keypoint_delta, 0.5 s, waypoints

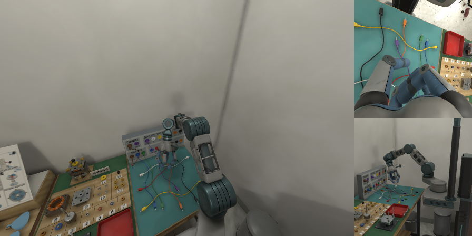R -72 624 478, -7 86 -51, -99 -1 13, 21, tips 0 -22 157, -23 0 94, 0 18 157, 17 0 122. Base. Camera 762, 0 51 86, 100 0 0

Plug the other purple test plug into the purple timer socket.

R472540501567494523582494481t500499500i499500505m500500500r507500486 B500500500
